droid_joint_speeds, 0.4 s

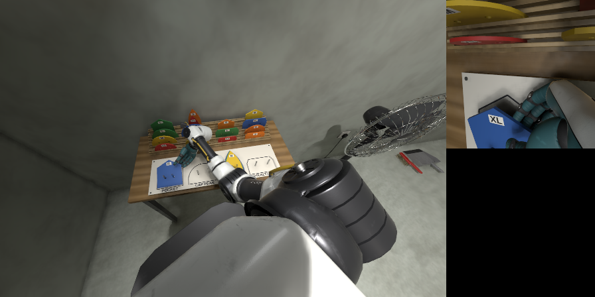R joints 25 2 69 41 -85 62, 507 -82 43, -18 93 -32, 48 -19 -85, 20, tips 15 30 125, 21 67 125, 4 64 126, -12 62 121, -27 65 109. Torso joints 427. Base. Head -37 55. Camera 49 -45 727, 46 -35 -82, -60 -80 0

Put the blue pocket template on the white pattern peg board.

[-0.30, 0.10, 0.64, -0.08, 0.15, 0.11, 0.81, 0.000, 0.000, 0.000, 0.000, -0.004, 0.000, 0.000, -0.004, 0.000, 0.000, -0.001, 0.001, 0.000, 0.000, 0.000, 0.000, 0.000, 0.000, 0.000, 0.00, 0.00]
